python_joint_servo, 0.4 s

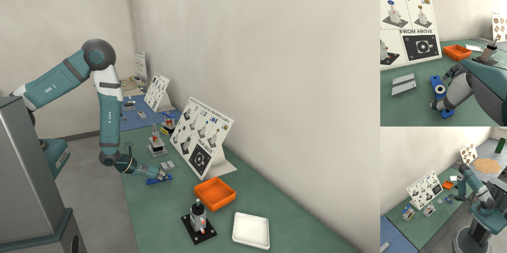R joints 87 52 140 -61 50, 118 -426 25, 48 -34 -81, -57 -82 0, 45, tips 15 6 124, 15 87 126, 6 44 74. Torso joints 715. Base. Camera -609 -437 587, 89 -17 -41, -20 -98 -3
arm.servo_j([1.519, 0.902, 2.436, -1.065, 0.878])
arm.gripper.move(0.045)
arm.move_thumb(0.015, 0.006, 0.124)
arm.move_index(0.015, 0.087, 0.126)
arm.move_middle(0.006, 0.044, 0.074)
torso.move(0.715)
base.move(0.000, 0.000, 0.000)

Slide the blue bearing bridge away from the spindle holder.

arm.servo_j([1.521, 0.944, 2.417, -1.089, 0.876])
arm.gripper.move(0.043)
arm.move_thumb(0.015, 0.009, 0.124)
arm.move_index(0.015, 0.085, 0.125)
